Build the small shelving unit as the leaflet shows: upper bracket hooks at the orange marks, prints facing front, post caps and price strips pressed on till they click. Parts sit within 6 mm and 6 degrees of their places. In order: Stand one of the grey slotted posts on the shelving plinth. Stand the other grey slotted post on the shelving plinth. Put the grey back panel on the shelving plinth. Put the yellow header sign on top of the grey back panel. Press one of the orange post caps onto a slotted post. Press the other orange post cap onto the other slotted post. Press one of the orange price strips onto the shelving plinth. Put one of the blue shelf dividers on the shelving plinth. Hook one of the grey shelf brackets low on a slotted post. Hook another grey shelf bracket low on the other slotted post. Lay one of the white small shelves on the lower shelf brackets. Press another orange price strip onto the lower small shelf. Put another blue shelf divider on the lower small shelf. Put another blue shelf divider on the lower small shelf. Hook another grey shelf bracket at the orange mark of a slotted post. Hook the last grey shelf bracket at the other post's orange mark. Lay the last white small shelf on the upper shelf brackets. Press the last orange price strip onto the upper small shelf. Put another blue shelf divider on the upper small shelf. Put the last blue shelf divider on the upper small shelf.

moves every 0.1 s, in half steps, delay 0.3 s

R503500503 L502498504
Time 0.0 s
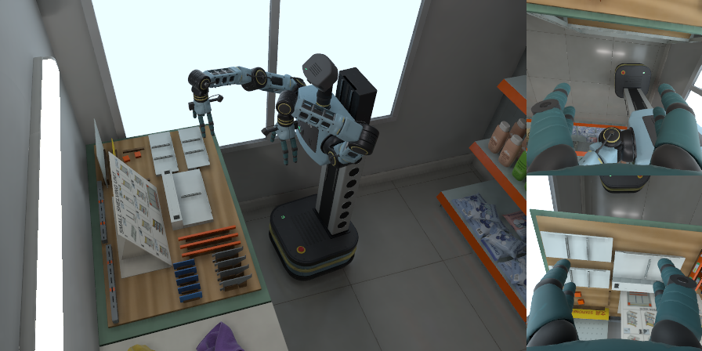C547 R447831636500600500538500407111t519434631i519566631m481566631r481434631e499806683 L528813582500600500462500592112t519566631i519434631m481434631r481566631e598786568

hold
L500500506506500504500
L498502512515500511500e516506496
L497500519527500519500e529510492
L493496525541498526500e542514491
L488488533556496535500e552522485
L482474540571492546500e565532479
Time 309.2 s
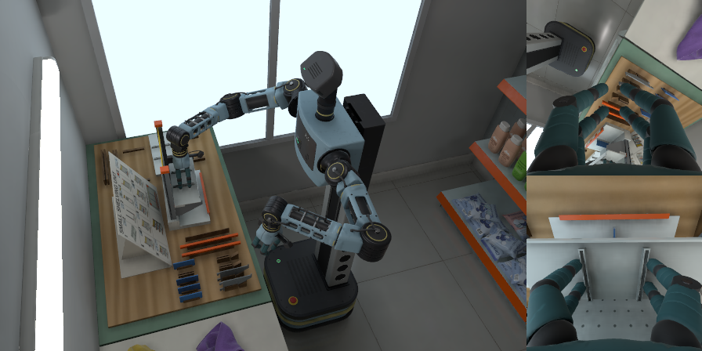C547 R428862589499600499523500403083t518450631i519550631m481550631r481450631e478815648 L512839489491599509431500428015t519515631i519484631m481485631r481516631e590790460

Rt500505500i500492501m500493501r500507501
Rt500502500i500497500m500498500r500502500
Rt500499500i500501500m500501500r500499500
Rt500497500i500503500m500503500r500497500
Rt500495500i500505500m500505500r500495500
Rt500490500i500509500m500510500r500490500
Rt500493500i500507500r500490500
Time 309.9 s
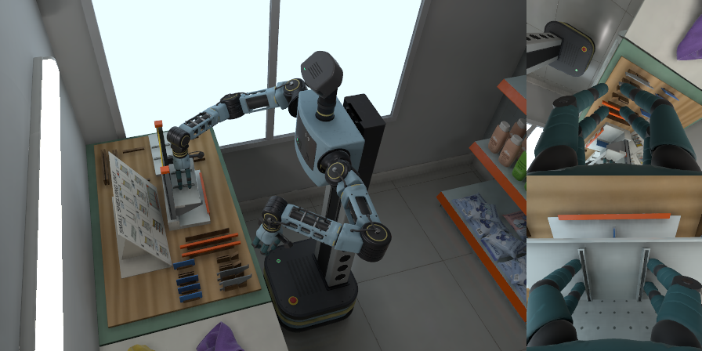C547 R428862589499600500523500403085t518449631i519551631m481551631r481449631e478815648 L512839489491599509431500428015t519515631i519484631m481485631r481516631e590790460

R502500504r500490499
R502496504
R502478504m500502500
R503456503m500501500r500501500
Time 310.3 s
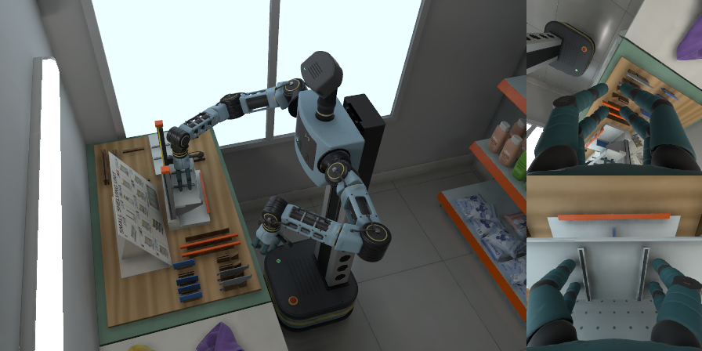C547 R428862589499600499523500403102t518440631i519559631m481560631r481440631e478815648 L512839489491599509431500428015t519515631i519484631m481485631r481516631e590790460

R503442501m500498500r500503500
R503442501r500504500
R503460501r500503500
hold
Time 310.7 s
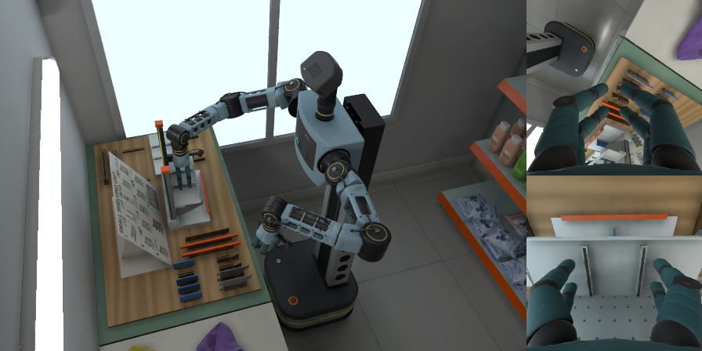C547 R428858589499600499523500403103t518440631i519560631m481562631r481437631e478814648 L512839489491599509431500428015t519515631i519484631m481485631r481516631e590790460

R502490504
R502496504
hold
hold
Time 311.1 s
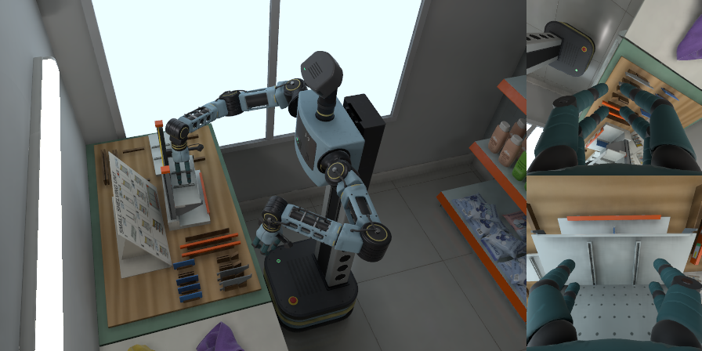C547 R428852589499600499523500403103t518440631i519560631m481559631r481440631e477812648 L512839489491599509431500428015t519515631i519484631m481485631r481516631e590790460

R526498489
R552496478502500499500
R584494463e502504504
R607492451e499496503
R622496438501498497500e495488493
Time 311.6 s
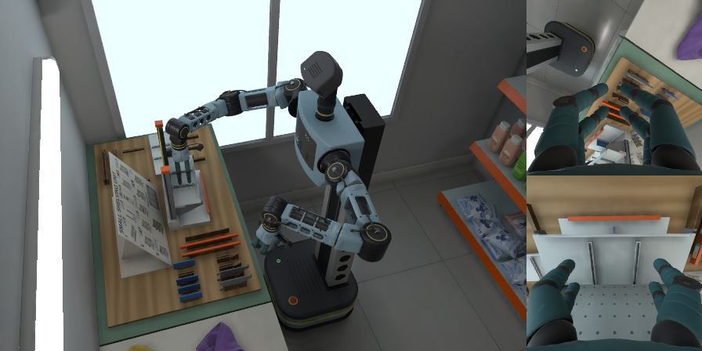C547 R429852589499600499523500403103t518440631i519560631m481559631r481441631e477812648 L512839489491599509431500428015t519515631i519484631m481485631r481516631e590790460

R627506430e494494476
R623518421502498495500
R615528413e499508440
R605540404501498497500e500504428
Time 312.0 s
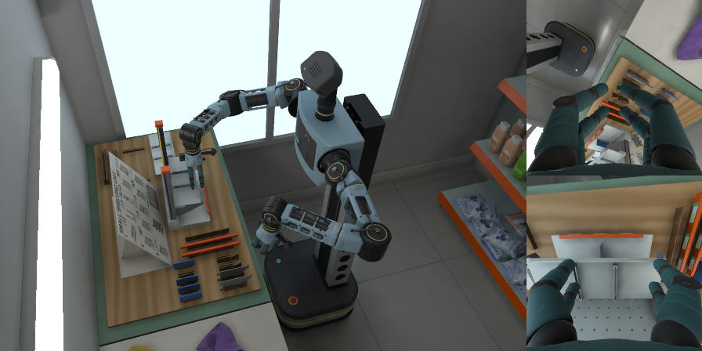C547 R447851580499600501524501403103t518440631i519560631m481559631r481441631e477812648 L513839489491599509431500428015t519515631i519484631m481485631r481516631e590790460

R595550400499496498500t500506500i500494500m500494500r500507500e505508418
R581562397t500512500i500488500m500488500r500513500
R565574395497496499500t500512500i500488500m500488500r500513500
R546582396t500512500i500488500m500489500r500513500
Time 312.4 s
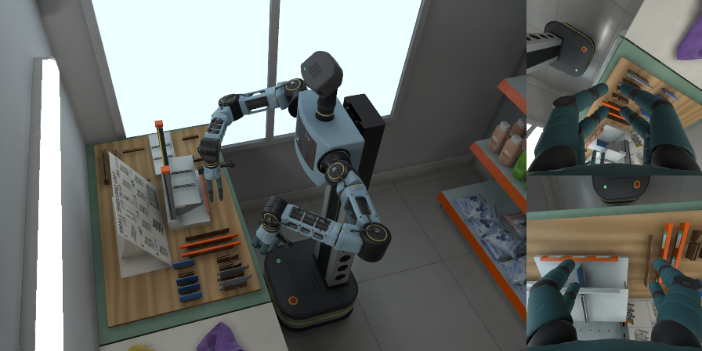C547 R463855567500600502525502403103t518440631i519560631m481559631r481441631e477813640 L512839489491599509431500428015t519515631i519484631m481485631r481516631e590790460

R528586402496496502500t500512500i500488500m500489500r500513500
R518576419t500512500i500488500m500489500r500513500
R509558440t500512500i500488500m500489500r500512500
R505536465494498502500t500512500i500488500m500489500r500512500
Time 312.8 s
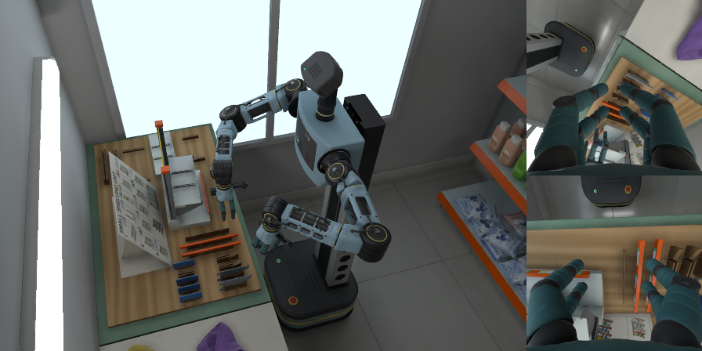C547 R474866550501600502526502404078t518453631i519548631m481548631r481453631e480816625 L512839489491599509431500428015t519515631i519484631m481485631r481516631e590790460

R502518484t500512500i500488500m500488500r500512500
Rt500512500i500488500m500488500r500512500
Rt500505500i500488500m500488500r500511500
Rt500505500i500495500m500493500r500505500
